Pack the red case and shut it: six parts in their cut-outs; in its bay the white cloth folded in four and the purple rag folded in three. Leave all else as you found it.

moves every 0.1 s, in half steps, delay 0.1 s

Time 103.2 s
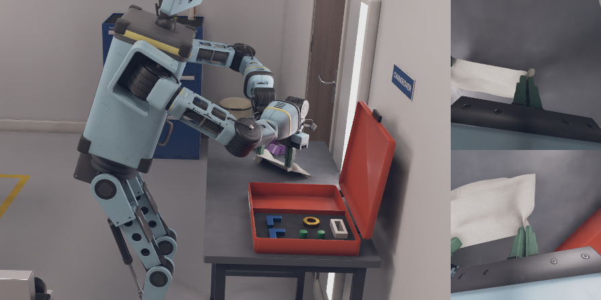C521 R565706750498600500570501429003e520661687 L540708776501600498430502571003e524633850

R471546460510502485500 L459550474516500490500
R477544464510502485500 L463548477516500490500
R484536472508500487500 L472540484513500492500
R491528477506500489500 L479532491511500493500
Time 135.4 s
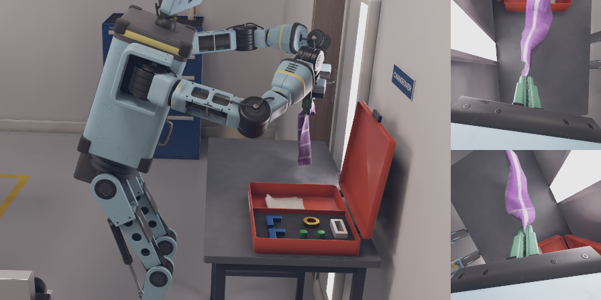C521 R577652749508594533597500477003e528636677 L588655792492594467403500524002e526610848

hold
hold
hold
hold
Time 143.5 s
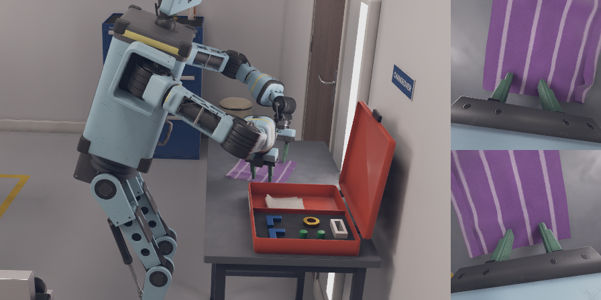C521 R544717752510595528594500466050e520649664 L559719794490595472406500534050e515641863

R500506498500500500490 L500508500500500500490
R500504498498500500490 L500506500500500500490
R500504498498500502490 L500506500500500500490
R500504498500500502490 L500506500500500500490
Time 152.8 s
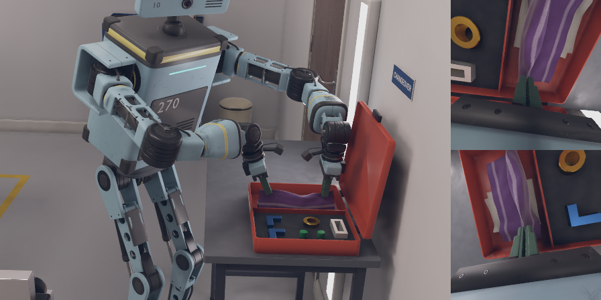C521 R545699686539592510502510401003e465643629 L589702687495599510498490599003e573631754

hold
R500500500
hold
L502498502
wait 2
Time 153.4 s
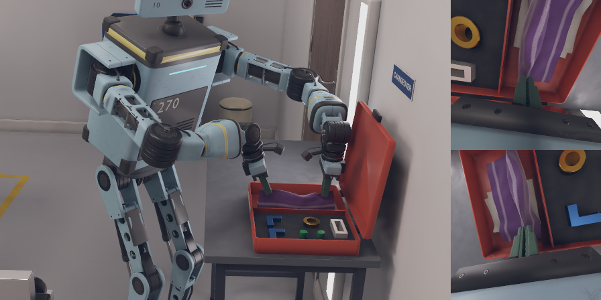C521 R545699686539592510502510401003e466643629 L589702687495599510498490599003e573631755

hold
R500502514478500501500 L500504512478500501500
R500504528458500500500 L500506526456500500500
R502506541454500500500 L502508541454500500500
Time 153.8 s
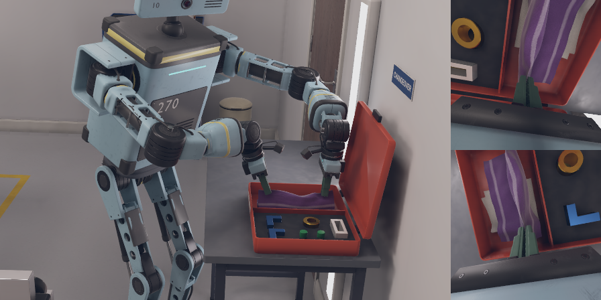C521 R545700688539592496502495400003e472642634 L589703689496600494498505600003e577632767

R500510540462500499500 L499512540462500501500
R499516534472500498500 L495516536474500500500
R499520534482500500500 L497518534482500500500
R499522536486500500500 L499520536486500500500
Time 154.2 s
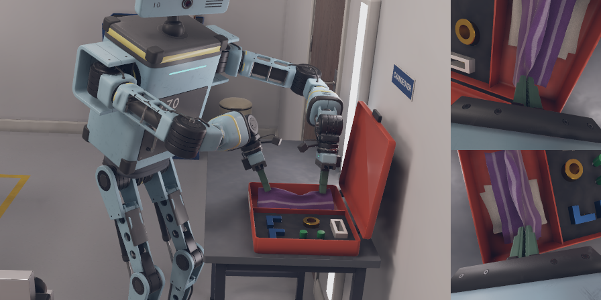C521 R545703697540589476502473404003e482642646 L589706698496596473498527596003e580635787

R499522536488500500500 L501522536488500500500
R499522534492500501500 L499524534492500501500
R500520530494500499500 L500522528494500501500
R500514518 L500514518
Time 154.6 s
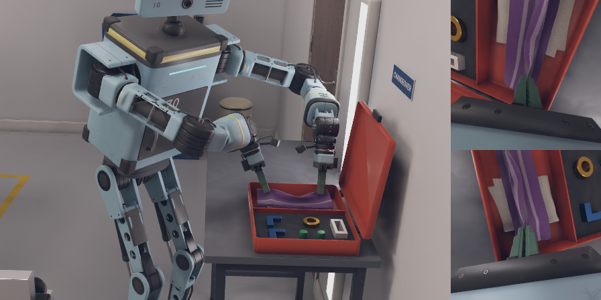C521 R545708704540587469502466406003e486645654 L589711705496594466498534594003e579637797

hold
hold
hold
hold
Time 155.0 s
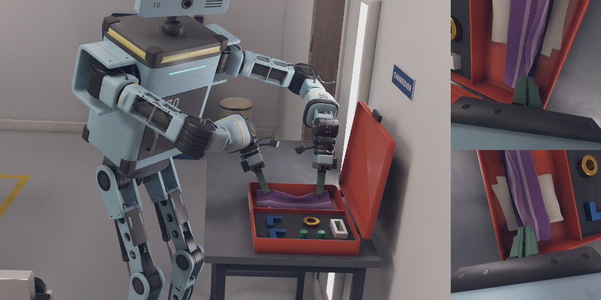C521 R545709705540586469501466406003e487646655 L589711706495594466498534594003e579637798

hold
R500500500500500500517 L500500500500500500517
hold
hold
hold
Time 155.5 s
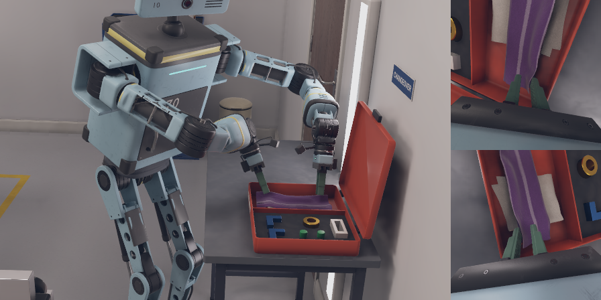C521 R545709705540586469501466406020e487646655 L589711706495594466498534594020e579637798

R499494506502500500500 L499496506502500498500
R500484518506500501500 L500484516506500499500
R501470524510500501500 L499470524510500499500e505474509
R501458522516500500500 L499458522516500500500
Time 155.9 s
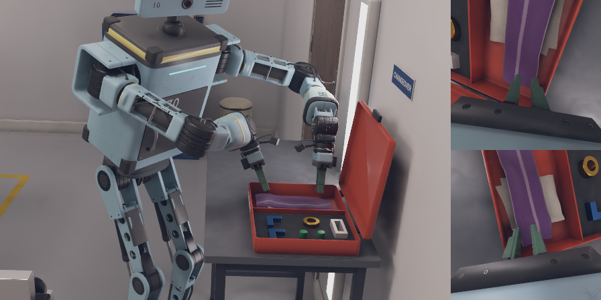C521 R545704709539588474502471404020e487645655 L589707710496596471498529596020e579634799

R500448514522500499500 L500448516524500501500
R499438504530500500500 L499436506530500502500
R500442500528500502500 L498442500528500502500
R502468500516500500500 L498470498
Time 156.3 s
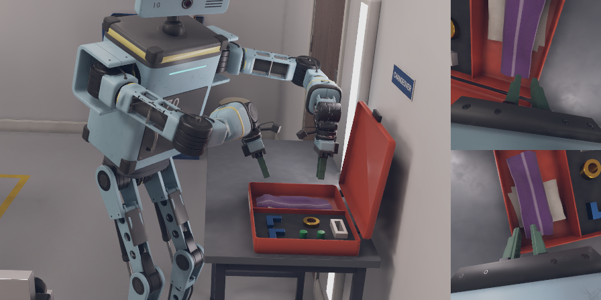C521 R545693710539591490502488401020e484642648 L588696711495599488498512599020e581627793

L502494502
hold
R500500500 L500500500
hold
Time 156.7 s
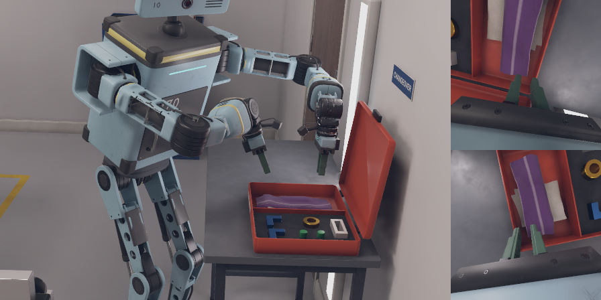C521 R545692710539592492502491400020e483642647 L589695711495599490498510599020e581627792

hold
R500502498 L498502498
L498502498
hold
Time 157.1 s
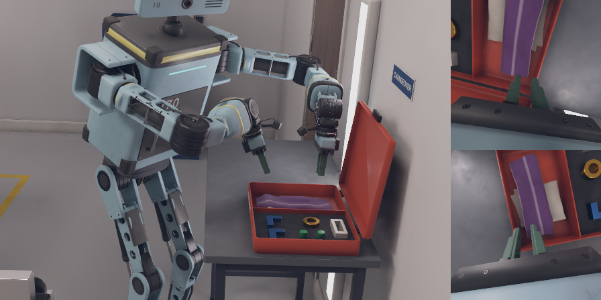C521 R545692710539592492502490400020e483642647 L588695711495599490498510599020e581627792

hold
L500500500500500500540
L500500500500500500540
L500500500500500500540
L500500500500500500540
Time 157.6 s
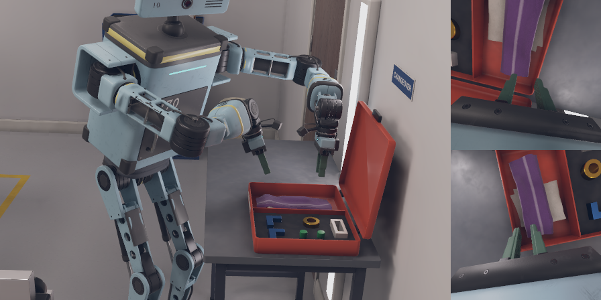C521 R545692710539592492502490400020e483642647 L588695711495599490498510599049e581627792

L500500500500500500540
L500500500500500500531
hold
hold
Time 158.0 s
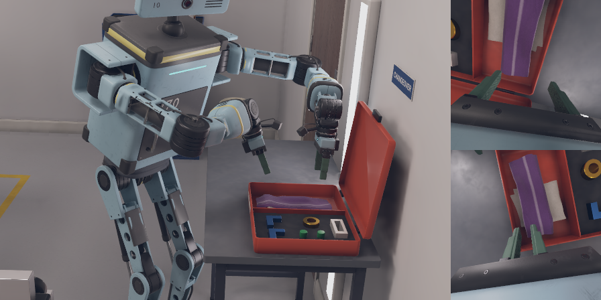C521 R545692710539592492502490400020e483642647 L588695711495599490498510599095e581627792

R488496484 L498482500501500494500
R463488448e467486449 L494442499503500480500
R443484415 L493410495504500470500
R433492400 L494400487504498468500
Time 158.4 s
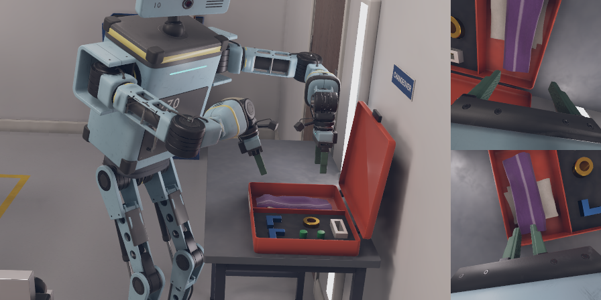C521 R538690700540591492502490400020e476640637 L587684710508599491499509600095e581621792

R431500398 L501402478504498468500e500444470
R431500398 L510404469504498468500
R431500398 L515408462504498468500
R429502397500500502500 L519416452504498468500
